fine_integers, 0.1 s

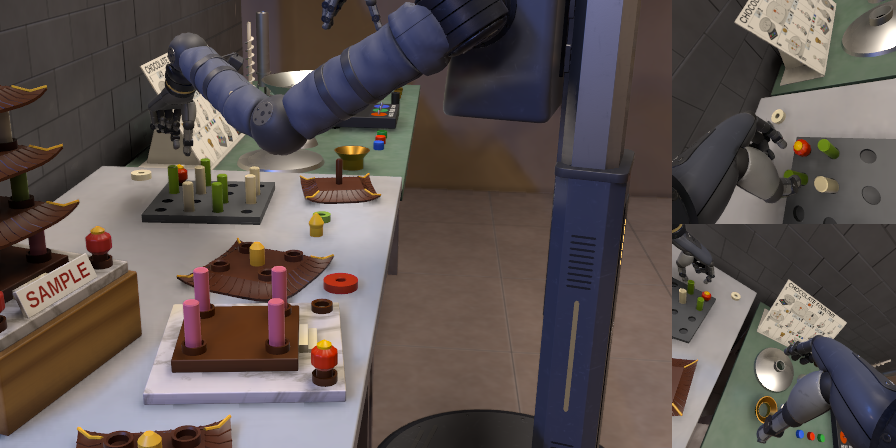R 438 -319 316, 0 0 -100, 100 5 0, 96, tips 15 -12 123, 21 106 124, 4 106 125, -13 107 122, -28 104 102. L 673 10 107, -1 0 -100, -80 60 1, 26, tips 15 -18 124, 15 -75 125, 6 -43 74, -10 -40 66, -21 -39 60. Base. Camera -232 1452 540, 35 -87 -34, -93 -37 0
43788,-31926,31593,21640,22765,20,9600,1496,-1204,12306,2111,10565,12424,395,10632,12533,-1254,10668,12163,-2815,10435,10223,67312,994,10668,14083,-27993,-100,2591,1458,-1828,12438,1519,-7509,12525,632,-4328,7410,-988,-4002,6584,-2140,-3891,5968,0,0,0

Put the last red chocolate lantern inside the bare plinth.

43766,-31913,31626,21641,22774,33,9600,1492,-1200,12307,2113,10562,12425,393,10631,12533,-1256,10666,12164,-2816,10434,10224,69173,-1162,10162,14121,-28017,-2,2559,1466,-1821,12440,1523,-7426,12524,632,-4332,7424,-1017,-4019,6568,-2088,-3903,5909,-24,3,2
